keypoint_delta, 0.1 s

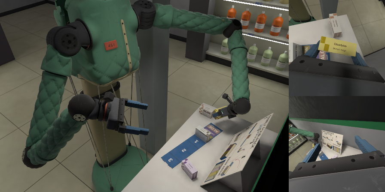R -20 556 589, 96 29 3, 2 2 -100, 110. L 430 985 1072, -23 77 60, 93 -1 37, 88. Base. Camera 1937, -2 62 79, 100 4 0

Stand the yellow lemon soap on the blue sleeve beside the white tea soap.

R500500500500500500500500500 L503498500458501499495500480 B500500500
